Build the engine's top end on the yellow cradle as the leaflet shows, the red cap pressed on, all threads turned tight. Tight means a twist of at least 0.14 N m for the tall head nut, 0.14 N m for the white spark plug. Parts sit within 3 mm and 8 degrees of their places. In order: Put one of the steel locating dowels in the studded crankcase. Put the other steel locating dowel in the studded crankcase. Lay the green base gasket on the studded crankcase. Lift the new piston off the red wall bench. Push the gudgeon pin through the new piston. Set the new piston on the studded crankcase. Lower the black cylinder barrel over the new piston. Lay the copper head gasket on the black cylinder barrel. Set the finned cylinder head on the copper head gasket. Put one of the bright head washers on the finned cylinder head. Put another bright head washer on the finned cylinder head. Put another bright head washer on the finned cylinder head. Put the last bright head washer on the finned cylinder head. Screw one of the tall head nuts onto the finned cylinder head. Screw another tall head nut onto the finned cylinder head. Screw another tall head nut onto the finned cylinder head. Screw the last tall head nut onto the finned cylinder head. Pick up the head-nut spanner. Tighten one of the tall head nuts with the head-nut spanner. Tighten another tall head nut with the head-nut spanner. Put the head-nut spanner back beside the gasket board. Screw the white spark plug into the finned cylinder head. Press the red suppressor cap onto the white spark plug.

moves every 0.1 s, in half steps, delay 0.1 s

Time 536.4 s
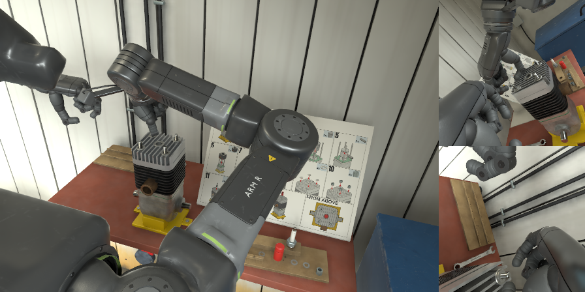C531 R467595425529595510468499595011t518528606i517566608m507544574r490540565l478539559e531568366 L427593424538593500407538498017t517476606i517431608m506457574r490459566l478461560e324576385

R501476497r500500501
hold
hold
hold
R513498494498502501500
R523500488499504503500
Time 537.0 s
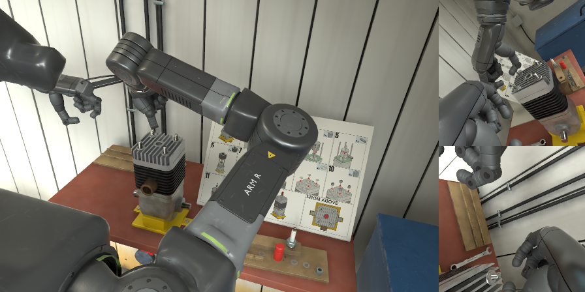C531 R467592425529595510468500595011t518528606i517566608m507544574r490540566l478539560e531566366 L427593424538593500407538498017t517476606i517431608m506457574r490459566l478461560e324576385

R543502479499508504500
R561506468499510504500e553506465
R580506462500512506500
R592508455500514506500
R598508453498516507500
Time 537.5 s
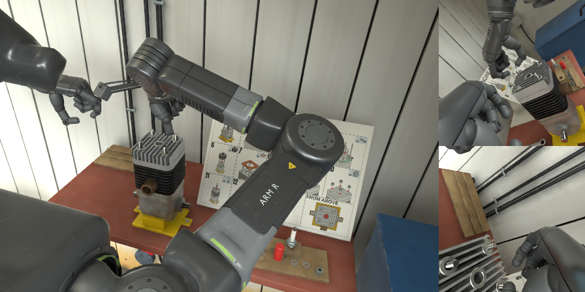C531 R482594418526596508476499597011t518528606i517566608m507544574r490540566l478539560e546570355 L427593424538593500407538498017t517476606i517431608m506457574r490459566l478461560e324576386

R597508451499516509500
R596508452499516509500
R598510453498516507500
R596510454498516507500e551516415
R596508454498516507500e548514407
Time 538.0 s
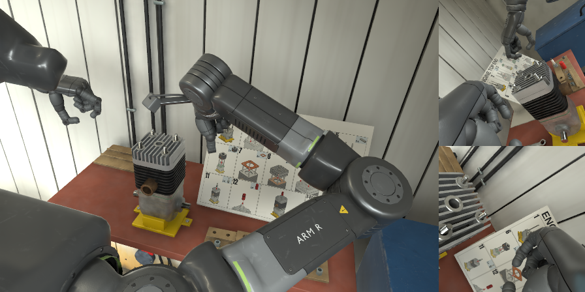C531 R507597406519598503490499600011t518528606i517566608m507544574r490540566l478539560e563576334 L427592424538593500407538498017t517476606i517431608m506457574r490459566l478461560e324576385

R596508454498516507500e541516405
R596510454499516509500
R596510454498516507500
R596510454498516507500
R591516456500516506500
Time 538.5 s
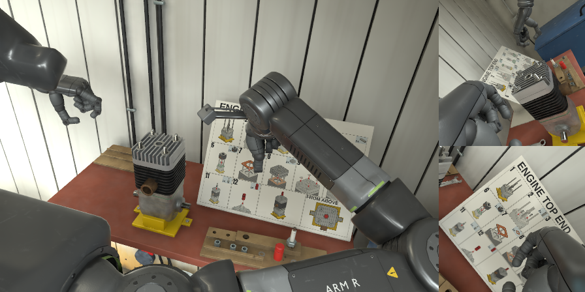C531 R530599395513599500504499600011t518528606i517566608m507544574r490540566l478539560e570580314 L428592424538593500407538498017t517476606i517431608m506457574r490459566l478461560e324576385

R583524459500516506500
R570540463500514506500
R558556467500512506500
R544574474499510504500
R535586477501510504500
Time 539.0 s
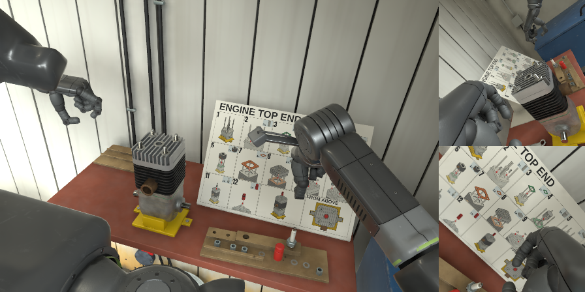C531 R551611384506600499518500598011t518528606i517566608m507544574r490540566l478539560e571584289 L428592424538593500407538498017t517476606i517431608m506457574r490459566l478461560e324576386

R527594480501510504500
R523600481501510504500
R521600482502510506500
R523598481502510506500
R521584482501508504500
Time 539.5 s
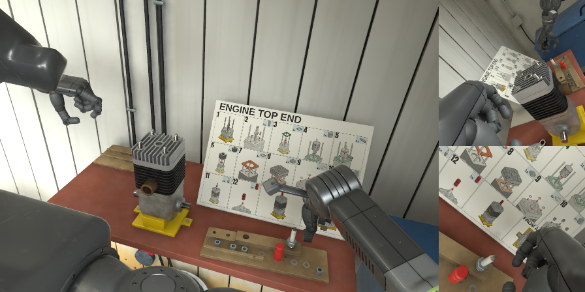C531 R558634380502600499526500597011t518528606i517566608m507544574r490540566l478539560e570585280 L428592424538593500407538498017t517476606i517431608m506457574r490459566l478461560e324576386

R516572486501506502500
R511550490501506502500
R506530494
hold
R499500498
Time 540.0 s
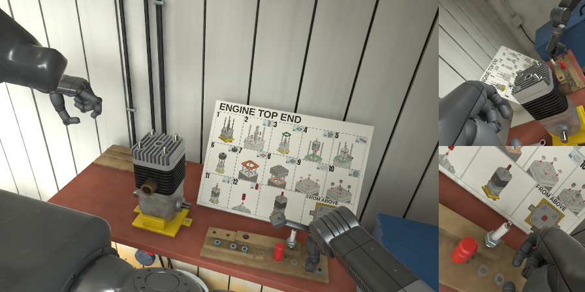C531 R562652377499600499531501595011t518528606i517566608m507544574r490540566l478539560e570585278 L428592424538593500407538498017t517476606i517431608m506457574r490459566l478461560e324576386

hold
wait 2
R498498501
R496498501
R496498501
hold
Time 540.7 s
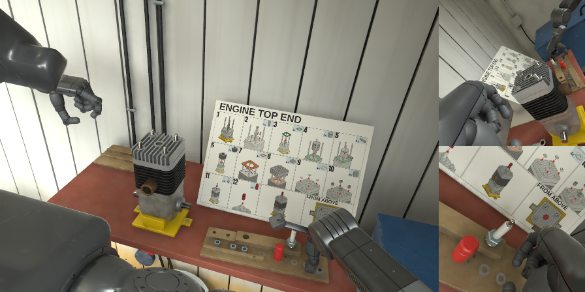C531 R562651377499600500531501595011t518528606i517566608m507544574r490540566l478539560e570585278 L428592424538593500407538498017t517476606i517431608m506457574r490459566l478461560e324576386

hold
hold
R497504499
R497512499
R497520499
R497524499502500499500
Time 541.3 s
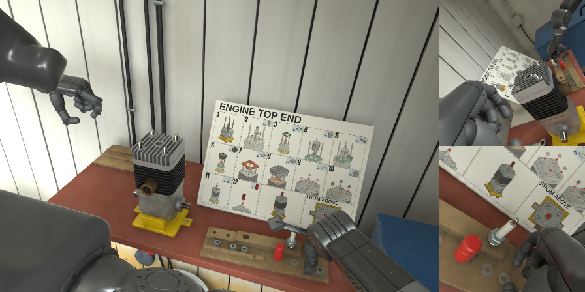C531 R561654377500600500531501595011t518528606i517566608m507544574r490540566l478539560e570586279 L428592424538593500407538498017t517476606i517431608m506457574r490459566l478461560e324576386

R497520499
R499512498
R499504498
hold
hold
Rt500505500i501495500
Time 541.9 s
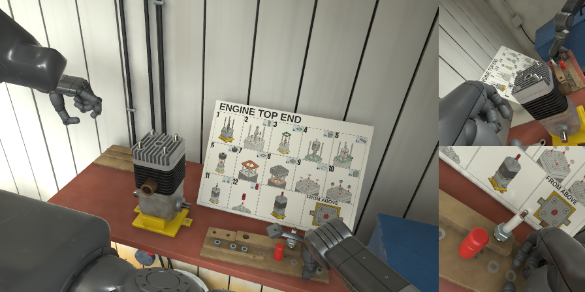C531 R561657377500600501531500595011t518528606i517566608m507544574r490540566l478539560e570586279 L428592424538593500407538498017t517476606i517431608m506457574r490459566l478461560e324576386

hold
hold
Ri500495500
hold
Rt500501500i500496500
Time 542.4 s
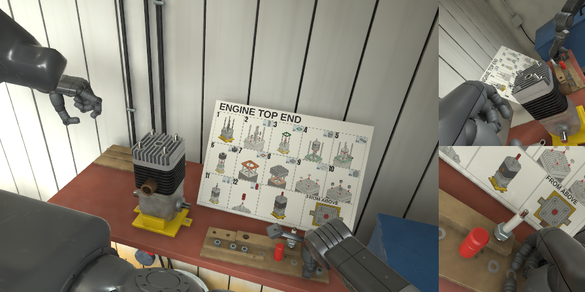C531 R561657377500600500531500595003t518533606i518559608m507544574r490540566l478539560e570586279 L428592424538593500407538498017t517476606i517431608m506457574r490459566l478461560e324576386

Rt500499500i500499500
Rt500502498i500498498m500500498r500500498l501500498
Rm500500497r500500497
Rt501504499i501496499m500500497l501500497
Rt500503499m500500497r500500497
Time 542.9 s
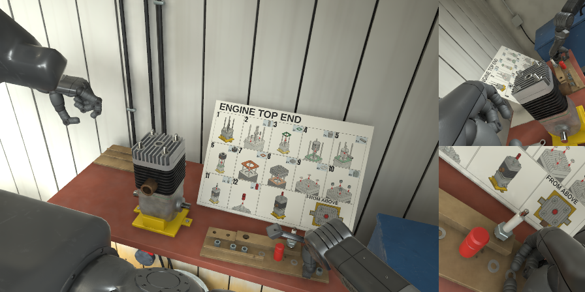C531 R561657377500600500531500595003t518533606i518559607m507544572r490540563l479539558e570586279 L428592424538593500407538498017t517476606i517431608m506457574r490459566l478461560e324576386

Rm500500497r500500497l500500498
Rm500500497l500500498
Rm500500497r500500497l500500498
R499496498
R499492498m500500497r500501498l500501498
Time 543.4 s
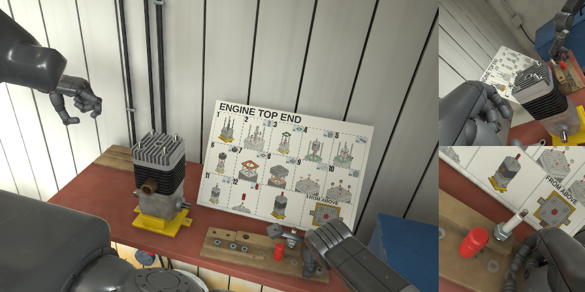C531 R561657377500600500531500595003t518533607i519558608m507544567r490540559l479539554e570586279 L428592424538593500407538498017t517476606i517431608m506457574r490459566l478461560e324576386

R498488501
R498486501
R498482501m500501499r500501499l500501499
R499478498
R499478498
